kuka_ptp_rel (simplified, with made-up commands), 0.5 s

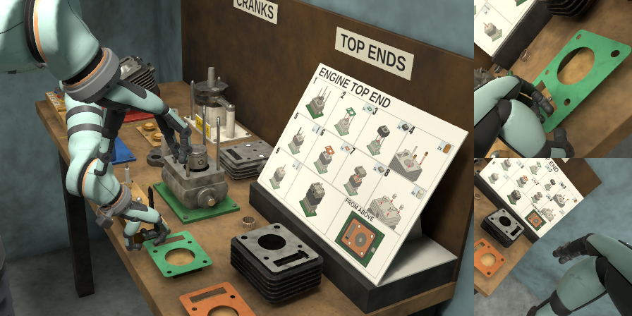R joints 71 136 -41 135 132 -68 52, 339 -355 1161, 0 0 -100, 100 0 0, 81, tips 13 -10 103, 18 89 104, 3 90 105. L joints 94 21 -109 101 64 -82 145, 447 -22 792, 0 0 -100, -100 0 0, 13, tips 14 -21 90, 14 -58 92, 5 -37 62. Torso joints 237. Base. Camera 143 -970 1477, 42 79 -44, 89 -46 2

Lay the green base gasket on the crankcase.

R: PTP_REL {A1 -0.08, A2 -0.08, A3 -0.01, A4 0.00, A5 -0.12, A6 0.04, A7 0.06}
L: PTP_REL {A1 -0.11, A2 -0.08, A3 -0.15, A4 -0.19, A5 -0.18, A6 0.21, A7 -0.03}
L: GRIP(6.0)
L: SET_thumb({thumb_x 0.1, thumb_y -4.6, thumb_z -0.1})
L: SET_index({index_x -0.5, index_y 4.8, index_z 0.6})
